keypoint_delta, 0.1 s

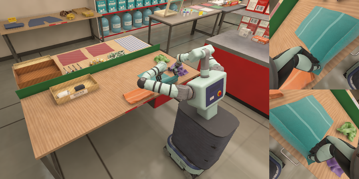R 432 965 1396, 25 90 -35, -53 43 73, 0, tips 13 29 105, 18 41 105, 4 42 105. L 251 964 1266, 25 90 -35, 53 -43 -73, 0, tips 13 -30 105, 18 -43 106, 7 -44 105. Base. Camera 1814, 0 64 77, 100 0 0

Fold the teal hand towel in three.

R485506521504496496504497496t504534481i497478487m500490494 L486506520501499499506495493t504465481i496524486m496511494 B500500500
